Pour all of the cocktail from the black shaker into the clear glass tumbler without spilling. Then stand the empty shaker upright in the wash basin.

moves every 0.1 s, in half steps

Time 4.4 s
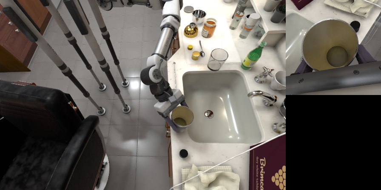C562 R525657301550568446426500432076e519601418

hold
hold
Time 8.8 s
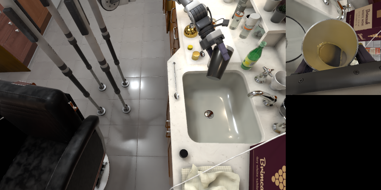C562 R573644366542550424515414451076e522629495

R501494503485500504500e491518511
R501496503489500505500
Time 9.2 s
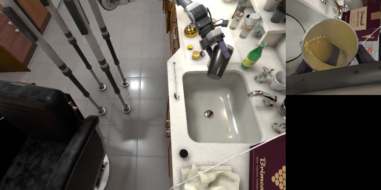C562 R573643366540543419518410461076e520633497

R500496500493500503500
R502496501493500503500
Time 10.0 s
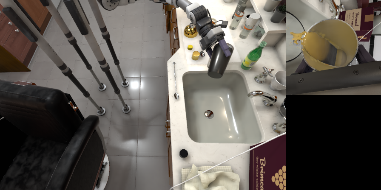C562 R573642367538537415523407470076e518638498

R502496501492500502500
R502496501493500503500
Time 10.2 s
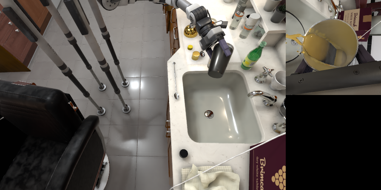C562 R574642367538535414523407473076e518639498

R501496503492500504500
R501496503492500504500
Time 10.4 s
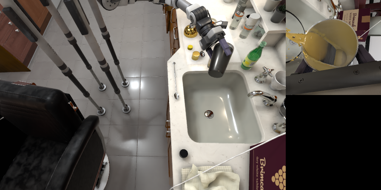C562 R574642367538533413525406475076e517640499

R501496503493500503500
R501494503492500502500
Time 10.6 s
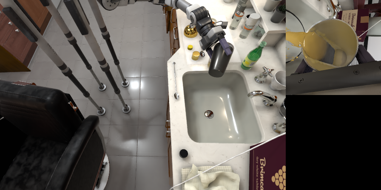C562 R574641367537531413526406477076e517641499

R499494502491500503500
R499496502492500504500
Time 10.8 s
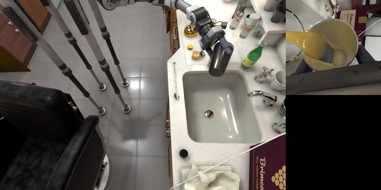C562 R574641367537529412526406480076e516643499

R501496503493500503500
R501496503492500502500
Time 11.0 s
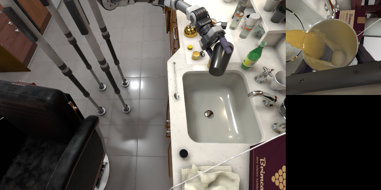C562 R574640368537527411528406482076e516644499

R501496503492500502500
R501496503492500504500
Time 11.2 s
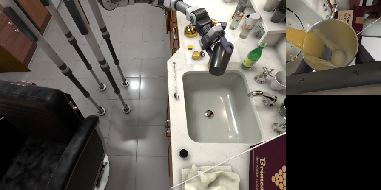C562 R574640368536525410529405485076e515645500

R501494503492500504500e497500505
R501494503491500503500
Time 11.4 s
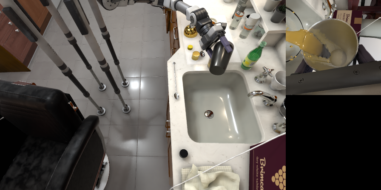C562 R574640368536524410530405487076e515645500

R502494504489500505500
R502494504487500506500
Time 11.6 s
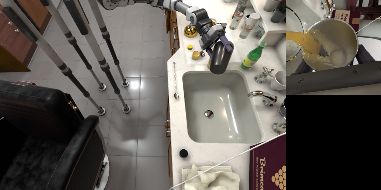C562 R574639368536520409532406492076e514646500

R503492507486500507500
R502490508484500506500
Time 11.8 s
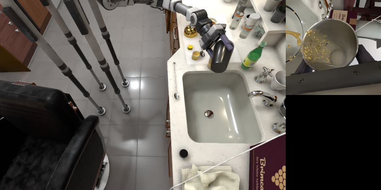C562 R575638369535516408535406497076e513648501

R502490508484500506500
R503492507487500506500
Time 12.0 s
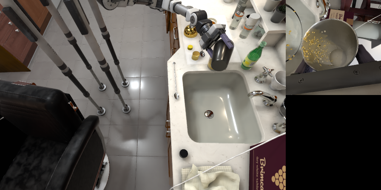C562 R575638370535512407536407501076e512650501

R504494505491500503500
hold
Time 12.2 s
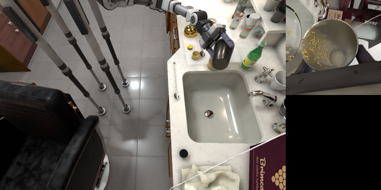C562 R575637370535509407537407505076e511651501

hold
hold
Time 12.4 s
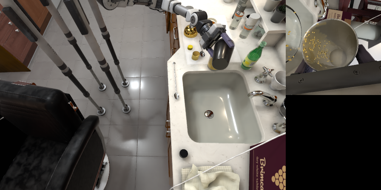C562 R575637370535509407537407505076e511651501

hold
R497498498504500498500
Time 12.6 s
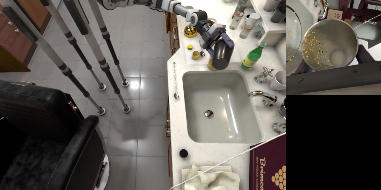C562 R575637370535509407537407505076e511651501

R496498495511500495500
R495498489520500492500
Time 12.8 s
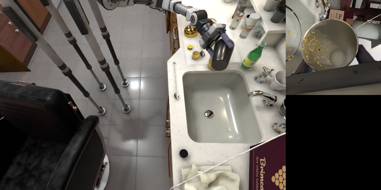C562 R575637370535514407535406499076e512650501

R494500487529500488500
R496500485533500486500e530440491
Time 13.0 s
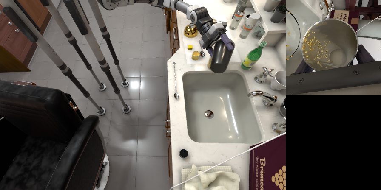C562 R574637368536523410530406488076e514645500

R495498482533502483500
R496498478533502483500
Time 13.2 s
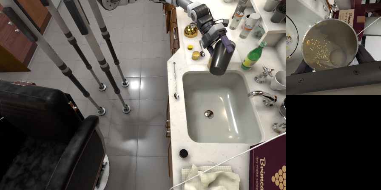C562 R574638366537532413524406475076e518638499

R496498473533502486500
R495496468532504485500
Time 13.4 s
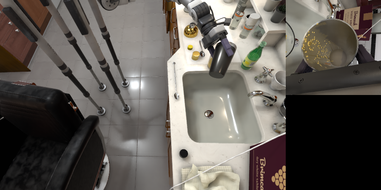C562 R573638363538541417519409463076e521632496

R495494465532506485500
R495494458530510484500
